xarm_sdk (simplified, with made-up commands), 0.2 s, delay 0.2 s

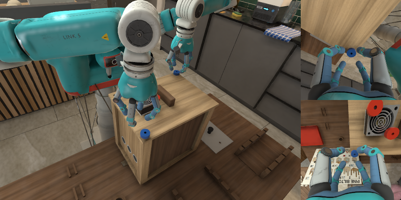R 511 -77 340, -1 -1 -100, 71 71 -1, 41, tips 0 -28 123, 28 0 123, 0 27 123, -27 0 123. L 331 208 307, 0 0 -100, -16 -99 0, 42, tips 0 28 123, 28 0 123, 0 -28 123, -28 0 123. Base. Camera 769 -221 650, -61 43 -66, 52 85 7
right.set_servo_cartesian([511.4, -77.0, 340.3, -179.3, -0.1, 134.9])
right.set_gripper_position(280)
right.move_thumb(0.0, -27.8, 123.1)
right.move_index(27.8, 0.0, 123.0)
right.move_middle(0.0, 27.0, 123.0)
right.move_ring(-27.0, 0.0, 123.0)
left.set_servo_cartesian([331.0, 208.3, 307.4, 180.0, -0.2, -9.0])
left.set_gripper_position(283)
left.move_thumb(0.0, 27.7, 123.0)
left.move_index(27.8, 0.0, 122.8)
left.move_middle(0.0, -27.7, 122.8)
left.move_ring(-27.6, 0.0, 122.8)
base.move(0.0, 0.0, 0.0)

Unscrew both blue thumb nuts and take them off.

right.set_servo_cartesian([536.8, -62.8, 306.8, -179.8, 0.4, 134.8])
right.set_gripper_position(281)
right.move_thumb(0.0, -28.0, 122.7)
right.move_index(27.3, 0.0, 123.0)
right.move_middle(0.0, 27.3, 123.0)
right.move_ring(-27.3, 0.0, 123.0)
left.set_servo_cartesian([330.7, 208.3, 307.0, 179.9, -0.2, -9.0])
left.set_gripper_position(285)
left.move_thumb(0.0, 27.7, 122.8)
left.move_index(28.1, 0.0, 122.9)
left.move_middle(0.0, -28.1, 122.9)
left.move_ring(-27.9, 0.0, 122.9)
base.move(0.1, 0.0, 0.0)
